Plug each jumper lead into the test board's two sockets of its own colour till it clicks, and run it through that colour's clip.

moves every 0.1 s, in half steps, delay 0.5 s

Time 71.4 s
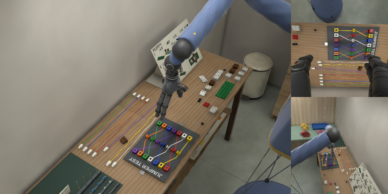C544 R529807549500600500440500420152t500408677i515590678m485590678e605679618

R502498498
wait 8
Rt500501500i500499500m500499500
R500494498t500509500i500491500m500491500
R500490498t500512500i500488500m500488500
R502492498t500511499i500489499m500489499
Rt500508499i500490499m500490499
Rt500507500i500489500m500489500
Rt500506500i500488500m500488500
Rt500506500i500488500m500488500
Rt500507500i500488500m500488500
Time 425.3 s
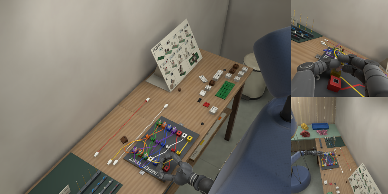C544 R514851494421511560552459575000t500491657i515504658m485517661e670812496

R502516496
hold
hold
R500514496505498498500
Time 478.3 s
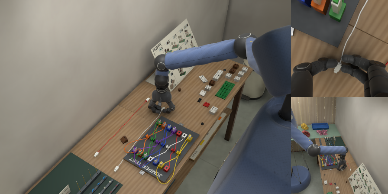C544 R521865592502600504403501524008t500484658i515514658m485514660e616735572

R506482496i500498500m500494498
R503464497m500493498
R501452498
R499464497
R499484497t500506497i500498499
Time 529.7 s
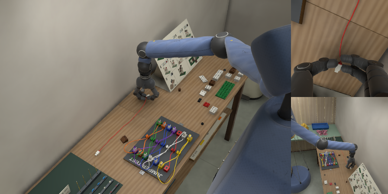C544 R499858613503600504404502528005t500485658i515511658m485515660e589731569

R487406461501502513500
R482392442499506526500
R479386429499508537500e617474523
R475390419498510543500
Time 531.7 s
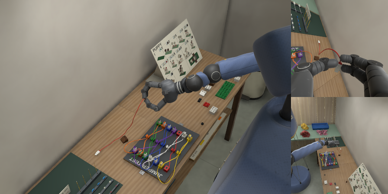C544 R498792540410542512479434573005t500485658i515510658m485515661e680734559

R531534406487518525500i500499500
R533550416487522520500
R537568427486526516500
R539586436487532514500m500492497e489630390
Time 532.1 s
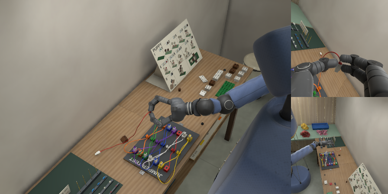C544 R504795520405526520501442581005t500485658i515510658m485515661e680752552

R542604444489536510500e485630375
R542614451491538511500t500505497e487620367
R542612455492538514500e485606366
R533598464495530511500m500493497e497582378
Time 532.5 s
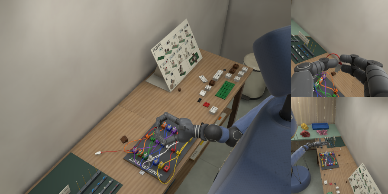C544 R510803502406514530520452586004t500485658i515510658m485515661e679778535

R519580478498518505500e518554396
R507556488t500504498i500500501e523528427
R504526495500504500500
R502506496
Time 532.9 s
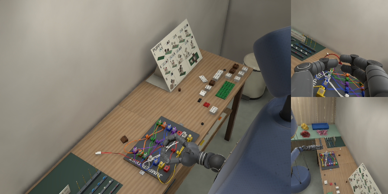C544 R519825492415509551545463581004t500485659i515509658m485514661e676802509

Rm500494498
Ri500501500
hold
Rt500505497i500500499m500493497
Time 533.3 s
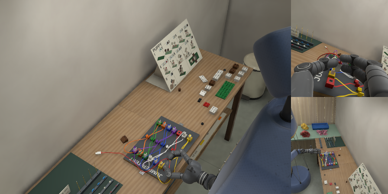C544 R523839489421507560555467576004t500485659i515510659m485514661e678810494

R499504497t500511494i500495497m500488494e508498492
R498510499t500517489i500489494m500483491e514500484
R498518499t500519487i500488493m500481489e513502480
R499524497t500519487m500480489e513504481
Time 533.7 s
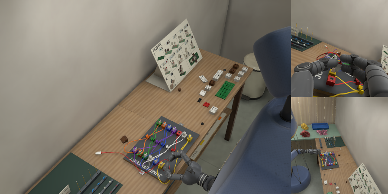C544 R523840489421507561556466576005t500485659i515510659m485514661e678810493

R501524498t500520486i500494497m500478488e507504488
R501522498
R499512497t500518487i500495498
R499504497498500499500
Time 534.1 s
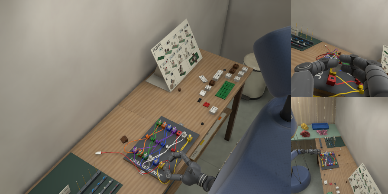C544 R523842489421507561556466576001t500486659i515505656m485515662e680811490

hold
hold
R501498498502492496500
R501500498502484495500
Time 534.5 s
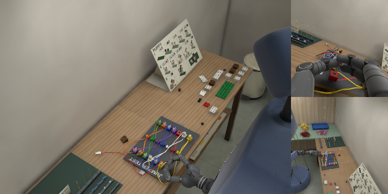C544 R523847489421507561556467576000t500488659i515501654m485514661e680812488

R503500499502482495500
R501500498502480495500
R501500498504478495500
R501500498506478496500
